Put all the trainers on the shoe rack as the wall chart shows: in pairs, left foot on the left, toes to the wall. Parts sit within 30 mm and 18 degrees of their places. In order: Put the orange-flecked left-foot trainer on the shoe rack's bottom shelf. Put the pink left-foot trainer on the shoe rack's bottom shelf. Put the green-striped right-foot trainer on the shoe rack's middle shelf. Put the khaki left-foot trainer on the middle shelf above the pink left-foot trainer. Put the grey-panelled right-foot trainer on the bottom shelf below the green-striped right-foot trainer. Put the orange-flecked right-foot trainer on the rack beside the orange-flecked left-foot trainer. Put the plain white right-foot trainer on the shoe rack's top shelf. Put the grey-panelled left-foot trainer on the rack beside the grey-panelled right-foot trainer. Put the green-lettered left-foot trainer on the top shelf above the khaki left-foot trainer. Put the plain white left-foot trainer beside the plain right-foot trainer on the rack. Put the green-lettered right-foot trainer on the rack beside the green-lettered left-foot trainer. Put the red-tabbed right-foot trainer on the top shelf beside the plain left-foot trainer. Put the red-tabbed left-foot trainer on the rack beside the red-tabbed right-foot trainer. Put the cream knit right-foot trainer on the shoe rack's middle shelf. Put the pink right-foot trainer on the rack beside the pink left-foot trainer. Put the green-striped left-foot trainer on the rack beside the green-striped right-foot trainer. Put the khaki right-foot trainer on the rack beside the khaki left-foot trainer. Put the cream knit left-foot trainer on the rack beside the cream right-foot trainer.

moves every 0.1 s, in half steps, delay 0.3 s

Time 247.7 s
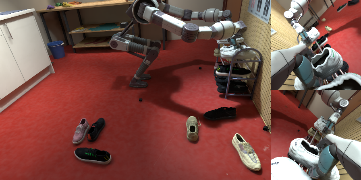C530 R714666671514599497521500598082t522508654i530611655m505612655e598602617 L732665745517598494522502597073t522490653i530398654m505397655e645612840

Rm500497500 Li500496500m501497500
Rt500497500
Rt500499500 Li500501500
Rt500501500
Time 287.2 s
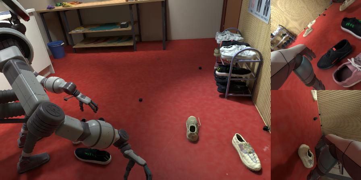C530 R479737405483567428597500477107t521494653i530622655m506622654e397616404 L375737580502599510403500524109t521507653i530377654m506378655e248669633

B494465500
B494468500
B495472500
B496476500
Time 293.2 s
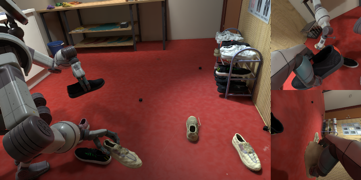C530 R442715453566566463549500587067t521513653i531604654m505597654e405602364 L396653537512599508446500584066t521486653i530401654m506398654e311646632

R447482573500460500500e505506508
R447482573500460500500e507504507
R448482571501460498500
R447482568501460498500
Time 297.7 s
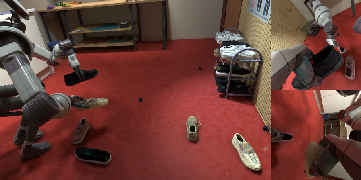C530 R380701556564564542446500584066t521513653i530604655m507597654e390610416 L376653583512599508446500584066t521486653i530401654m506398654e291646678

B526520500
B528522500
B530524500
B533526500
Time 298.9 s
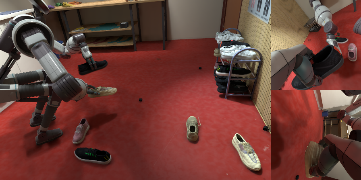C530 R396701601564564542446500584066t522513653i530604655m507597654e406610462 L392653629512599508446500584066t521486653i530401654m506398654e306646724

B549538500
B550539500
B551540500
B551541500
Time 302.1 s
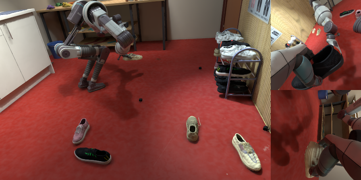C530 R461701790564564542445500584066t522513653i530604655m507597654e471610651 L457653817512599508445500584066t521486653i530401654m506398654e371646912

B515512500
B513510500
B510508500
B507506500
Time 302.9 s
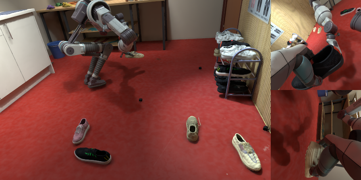C530 R466701806564564542445500584066t521514653i531604655m505597655e477610667 L462653834512599508445500584066t521486653i530401654m506398654e376646928

B519498487
B527497482
B533496477
B539495472
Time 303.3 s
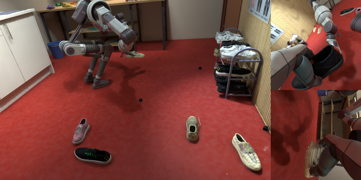C530 R468701806565564541446500584066t521514653i531604655m505597655e477610666 L464653833512599508446500584066t521486653i530401654m506398654e379646929

B545494468
B551493464
B556492461
B560492458
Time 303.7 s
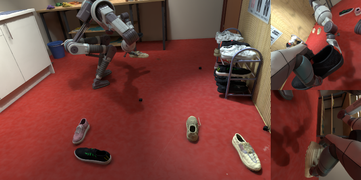C530 R482701803567564537452500588066t521514653i531604655m505597655e482610664 L480653831512599507452500588066t521486653i530401654m506398654e401646932

B564491455
B567490452
Rt502525497i499482498m501493498 B570489450
Lt501473496i499517498m501509499 B572489449
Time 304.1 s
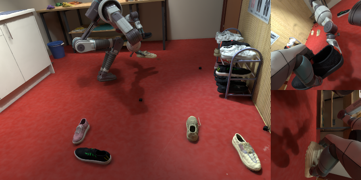C530 R505701797571564529462500592066t521514653i531604655m505597655e490610659 L507653825513599506462500592066t521486653i530401654m506398654e439646934

B573489448
B574489448
B574489448
B573489449
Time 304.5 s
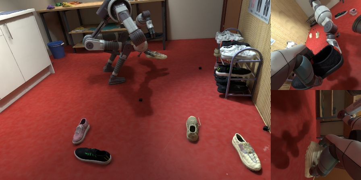C530 R534701785574564519476500597066t521513653i531603655m506597654e498610650 L539653813514599504476500597066t521486653i530401654m506398654e489646930

B571489450
B568490451
B565490453
B562491456
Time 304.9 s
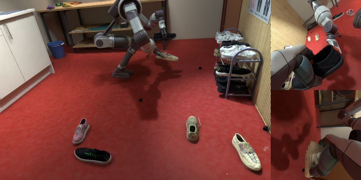C530 R562701769576565507491500600066t521513653i531603655m506597654e506610641 L572653795514599502491500600066t521485653i530401654m506398655e539646919

B558492459
B553493463
B548494467
B542494471
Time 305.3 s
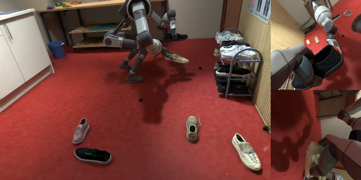C530 R585701750576565497505500600066t521513653i531603655m506597654e512610631 L598653774514599500505500600066t521485653i530401654m506398655e583646901

B535495475
B528496479
B522498484
B515499489
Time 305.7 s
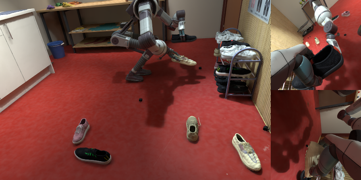C530 R600701734576565489515500599066t521513653i531603655m506597654e515610623 L615653757514599498515500599066t521485653i530401654m506398655e613646885

B508499495
hold
hold
hold
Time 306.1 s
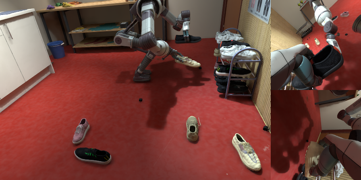C530 R607701726575565485520500598066t521513653i531603655m506597654e516610619 L623653748514599498520500598066t521485653i530401654m506398655e627646876

hold
R502500500
R515500495499500496500t503526497
R532500489499500494500
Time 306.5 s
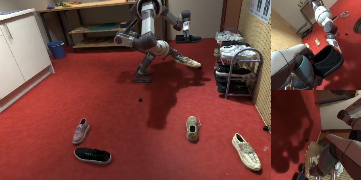C530 R607701725575564485520500598066t521513653i531603655m506597654e517610619 L623653748514599497520500598066t521485653i530401654m506398655e628646876

R559500480498500490500
R584502470497500484500
R599502465497500484500
R604502468497498486500e532524508
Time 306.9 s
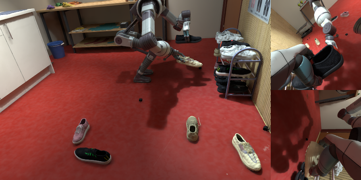C530 R612702724577562485520500598066t522513653i531603655m506597654e517611619 L623653748514599497520500598066t521485653i530401654m506398655e628646876

R605500472498500490500e546520507
R601500475
R601500477500500498500
R600502479
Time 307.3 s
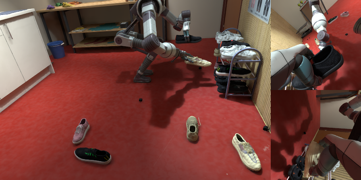C530 R633702717583554484519500598066t522513653i531603655m506597654e522615621 L623653748514599498520500598066t521485653i530401654m506398655e628646876

R600502479
R600500479
R601498477
R600500479t500526497m500494499e574500511
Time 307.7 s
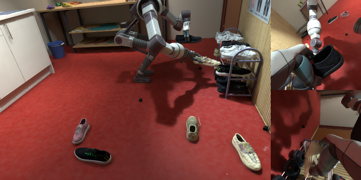C530 R654703712583553484519500598066t522513653i531603655m506597654e534619622 L623653748514599498520500598066t521485653i530401654m506398655e628646876

R602500479e574498513
R600500479e573498516
R592500481e567498517
R584498481
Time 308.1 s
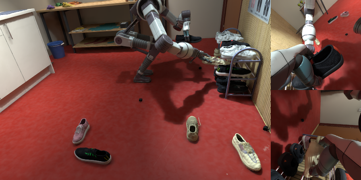C530 R676703708583553484519500598066t522513653i531603655m506597654e549620625 L623653748514599498520500598066t521485653i530401654m506398655e628646876

R574498483
R567498486500500502500
R559502488
R553510489501500504500t501519498i499487499m500495499
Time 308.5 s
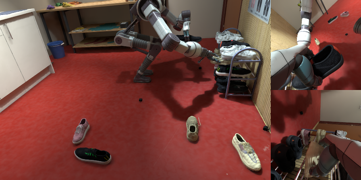C530 R695704703583553484519500598066t521514653i531603655m506597654e563620628 L623653748514599498520500598066t521485653i530401654m506398655e628646876

R537522492t500506500i499496500m500498500
R527524494501502504500t500499500i500501500m500501500
R514522497
R510512498i501501500m500501500
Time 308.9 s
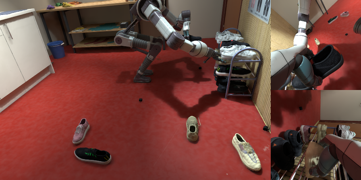C530 R707705701582555485519500598066t521513653i530603655m506597654e573619632 L623653748514599498520500598066t521485653i530401654m506398655e628646876

R504508499t499500500i500501500m500501500
Rt499499500i500503500m500503500
Rt499496500i500506500m500509500
Rt499493500i500511500m500516500
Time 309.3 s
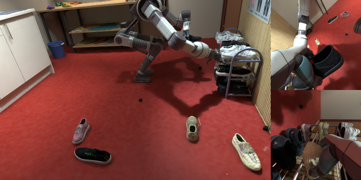C530 R710709700581556484519499598072t522510653i530606655m506599654e577621635 L623653748514599497520500598066t521485653i530401654m506398655e628646876

Rt499490499i500512499
Rt500495500i500505500m500507500
Rm500502500 L502498500
R496494499t501500500m500501500 L515498495500502500500
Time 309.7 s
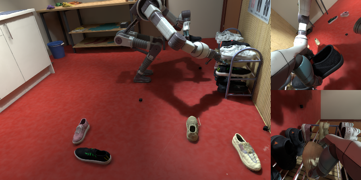C530 R710710700581556484520500598088t521504654i530615655m506611655e577622635 L623653748514599497520500598066t521485653i530401654m506398655e628646876

R492486500i500498500 L532498489500504500500
R482470502m500501500 L561496479500506500500
R475454505 L586498470500508502500
R465442507 L601498467500508502500
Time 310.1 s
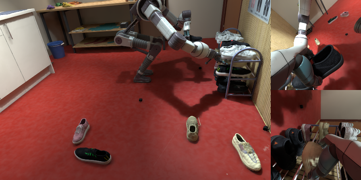C530 R710709700581556484520500598096t521500653i530618655m505615654e577621635 L626653747514599497521500598066t521485653i530401654m506398655e628646876

R457442511t500498500i500501500m500502500 L606498468500508500500
R443452512i500502500 L607498472
R428464515m500502500 L603498475500502498500
R408476519t500499500 L599500475
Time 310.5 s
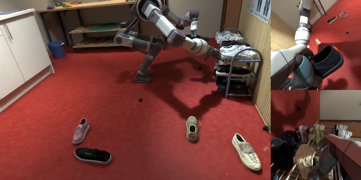C530 R704699701581556484520500598096t522500653i530616655m505616654e575613629 L644653741512599497526500597066t521485653i530401654m506398655e635642871

R394488522t500499500i500501500m500502500 L599500477
R390498521t500496500i500504500m500504500e428496476 L601502477
R391506516 L602502479500500500500
R391518508501498504500 L602500479
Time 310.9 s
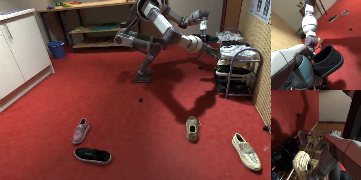C530 R687692705581556484520500598100t522498653i530618655m505618655e566606623 L666654736512599497528500596066t521485653i530401654m506398655e641638863

R392528502501500506500 L600500479
R394534499501500506500 L599500477
R391538498501500506500 L598502478
R393538498501500506500e429496492 L594500479
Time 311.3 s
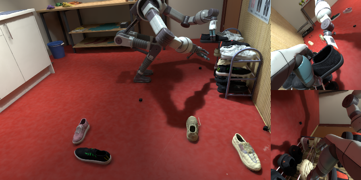C530 R664694708580558484520500598107t521494653i530622655m505622655e550606619 L687654731512599497528500596066t521485653i530401654m506398655e647633855

R391538498501500506500e436492495 L586498480
R393536498501500506500e438490496 L576498484
R391536498501500506500e440490498 L569498486500500500500
R393536498501500506500e447488499 L559504488
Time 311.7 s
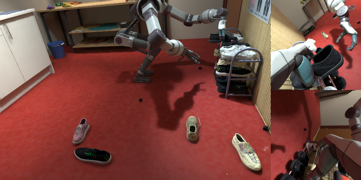C530 R641702708577561484520500598107t521494653i530622655m505622655e535606617 L708655727511599497528500596066t521485653i530401654m506398655e653628844

R393536498501500506500 L549516488500500502500t502480498i500513499m500507499
R403534497501500506500 L537530490t501493500i500504500m500502500
R418528497 L527538494t500501500i500499500m500499500
R447518499501500504500 L518540496502498500500
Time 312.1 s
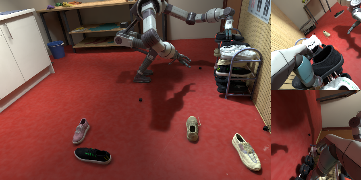C530 R618709707575565485520500598107t521494653i530622655m505622655e522604616 L721656724510599497528500596066t521485653i530401654m506398655e657622834

R473510499 L514532497t499500500m500499500
R492504500 L507522496500500500500i500499500m500499500
L504516499t500503500i500497500m500496500
Lt500506500i500492500m500492500
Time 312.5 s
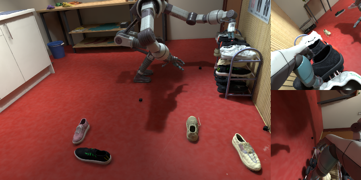C530 R603714707573567485520500598107t521494653i530622655m505622655e515601616 L727663723509600497528500596069t522488653i530399655m506397655e657621828

Lt500509500i500489500m500488500
Lt500509500m500488500
Li500497500m499490499
Lt500505499i500501500
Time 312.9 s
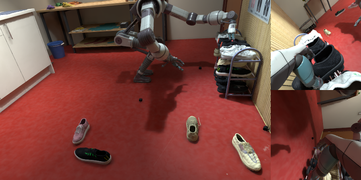C530 R602715707573567485520500598107t521494653i530622655m505622655e514601616 L728665722509600497528500596082t521493653i530391655m506391655e657621826

hold
Lm500499499
Lt501501500m500501500
Lt501500500
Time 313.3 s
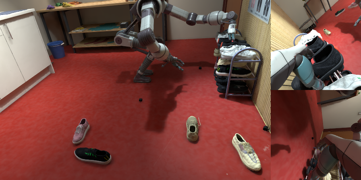C530 R602714707573567485520500598107t521494653i530622655m505622655e514601616 L728666722509600497528500596093t521498653i530388655m506382654e656621826

R502502491500502500500 L500496500i500498500
R506504478500504498500 L500488500t500499501m500502501
R515506454499508496500 L500474500m500503501
R523510426499514496500 L500454500m500503500e512478508
R528514406497518496500 L500438500t500499500
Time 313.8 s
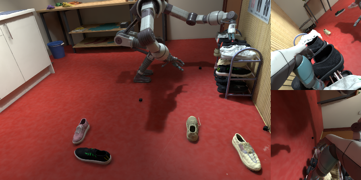C530 R603715706573567485521500598107t521494653i530622655m505622655e514601616 L728665722509600497528500596094t522499653i530387655m506383654e656621826

R530514396497518495500 L498428500
R529514394497518495500e503478493 L484434503t500501500i500498500m500498500
R529514392498520492500 L465448507
R527514392496520493500 L438466515
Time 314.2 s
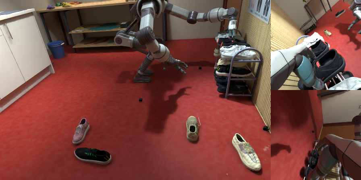C530 R608717689572565476531500595107t521494653i530622655m505622654e513598615 L728655722510600497528500596092t522498654i530386655m506386654e659617828

R522514391497520495500 L412482520
R524514391497520495500 L395492524e479536568
R524514391497520495500 L388496523
R522514391495520495500 L388498523
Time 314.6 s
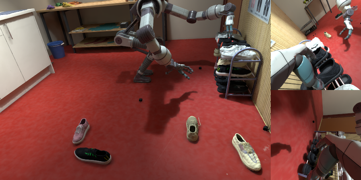C530 R614720666572561466543500590107t521494653i530622655m505622655e513594614 L718645724510599497528500596095t522499654i530385655m506385654e659617833

R518514390495520495500 L389498525
R516512390495520495500 L394504530500500502500t500504500i500496500m500496500
R516512390495520495500 L404514538t500507500i500493500m500493500
R514514391495520495500e513512501 L419530551
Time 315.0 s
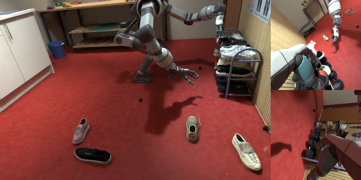C530 R618723642568557455556500583107t521494653i530622655m505622654e513594614 L695644729510599497528500596095t522499654i530385655m506384654e654625847

R514514391495520497500 L436546568
R514514389495520497500 L449560580500498502500
R510514390495520497500 L452566583e444522595
R508514390495520495500 L454566583500498502500
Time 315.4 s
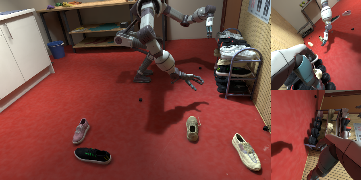C530 R621725618563554444567500575107t521494653i530622655m505622655e514596614 L676647739510599497528500596108t522506654i530378655m505378654e647632860

R506514391495520495500 L454564585500498502500
R503522397495520497500 L454564585
R504530411496518499500 L456564585500498502500
R502540438496512499500 L456566585
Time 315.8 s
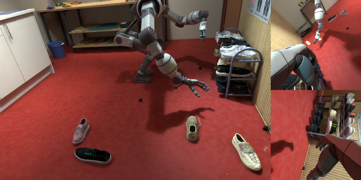C530 R624728594556550434576499565107t521494653i530622655m505622654e517599615 L666661756510599497526500597109t522506654i530378655m505378654e635637880

R499542465498508498500 L454566583502498500500
R500534488 L454564583502498500500
L456564585
R500504500 L456564585500498500500
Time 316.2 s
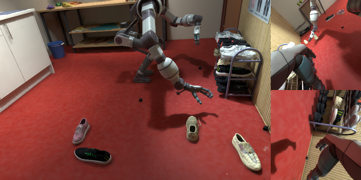C530 R624734577550547428582500557107t521494653i530622655m505622655e520608618 L656674774510599497525500597109t522506654i530378655m505378654e620638899

L454564585
R500502502 L454564583500498500500
L454564583
L454564585500498500500
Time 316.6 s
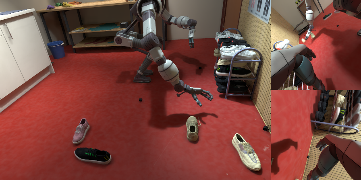C530 R624737576549547427583499556107t521494653i530622655m505622655e521612619 L646688792510599498523500597109t522506654i530378655m505378654e604633916

L454564585e452438555
L456562583500498500500
L459560578
L464550565500498502500
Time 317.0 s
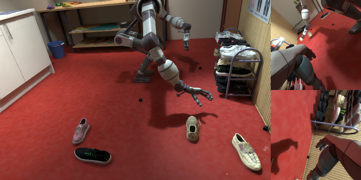C530 R624737577549547427583500556107t521494653i530622655m505622655e521612619 L636701810511599498522500598109t522506654i530378655m505378654e590623930

L475536546
L487520527
hold
hold
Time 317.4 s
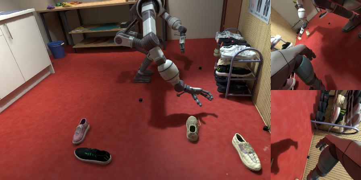C530 R624737577549547427583500556107t521494653i530622655m505622654e521612619 L628713825510599498520500598109t522506654i530378655m506378654e582612939

hold
L498500500
B499500499
B496498494
B490496484
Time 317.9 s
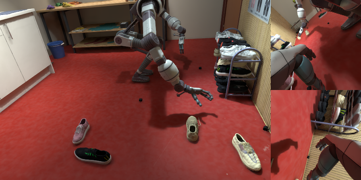C530 R624737577549547427583500556107t521494653i530622655m505622655e521612619 L627714827510599498520500598109t522506654i530378655m506378654e581610940

B483493472
B475490461
B468487450
B463485441
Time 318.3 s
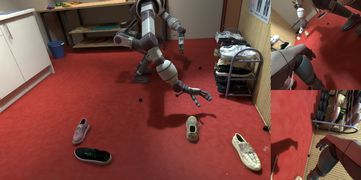C530 R618737574548547426584500554107t521494653i530622655m505622654e516612619 L626714824510600498522500598109t522506654i530378655m506378654e582610938

B458483433
B454482428
B451482423
B450482420
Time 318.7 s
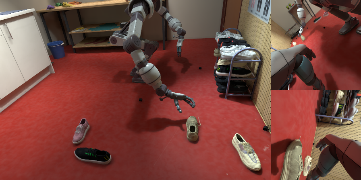C530 R574737557537547420591500542107t521494653i530622655m505622654e479612616 L616714804509599496535500593109t522506654i530378655m506378654e589610923

B449482419
B450481420
B451482423
B454483428
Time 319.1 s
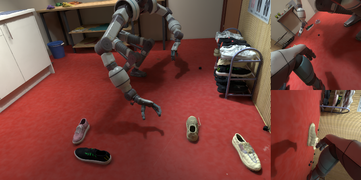C530 R489737544516547413598500518107t521494653i530622655m505622654e404612626 L592714772508599494558500582109t522506654i530378655m506378654e595610891

B459484434
B464486442
B469488451
B476490461
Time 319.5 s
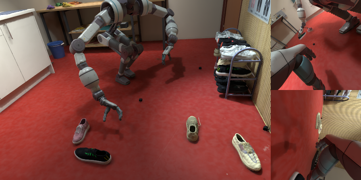C530 R422737548499547412600499498107t521494653i530622655m505622655e362612642 L567714752507599493573500569109t522506654i530378655m506378654e595610871

B483492472
L501502498 B490495483
hold
hold
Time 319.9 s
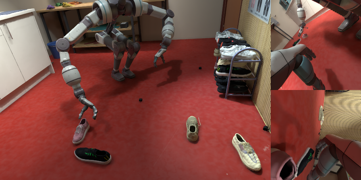C530 R372737561486547413599499484107t521494653i530622655m505622655e327612662 L547714740506599492582500557109t522506654i530378655m506378654e592610854

hold
hold
hold
hold
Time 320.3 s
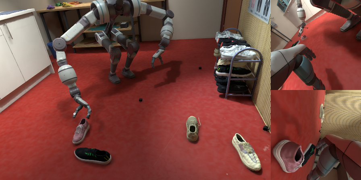C530 R363737564483547413598499481107t521494653i530622655m505622654e321612667 L543714738506599492584500555109t522506654i530378655m506378654e591610850

hold
R496516502
R494534506t500503500i500499500m500498500
R491560511t500506500i500496500m500495500
